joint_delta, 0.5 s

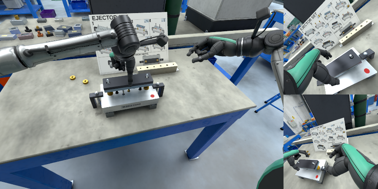R joints 19 47 19 100 92 -75 27, 517 -330 224, 6 84 -54, 100 -8 0, 16, tips 15 25 124, 15 68 125, 6 44 74, -10 40 66, -22 39 60. L joints 97 11 -88 89 53 -84 79, 544 -84 156, -1 0 -100, -100 1 1, 82, tips 15 1 125, 24 -95 126, 7 -96 126, -10 -40 66, -22 -39 60. Torso joints 228. Base. Head -15 39. Camera 144 -22 478, 65 -20 -73, -26 -97 4

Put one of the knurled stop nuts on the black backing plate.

R500500499499500500500499t500500500i499500500m500500500r500500500l500500500 L551493535486550464471499t500501500i500500500m500500500r500500499l500500500 B500500500 E500499
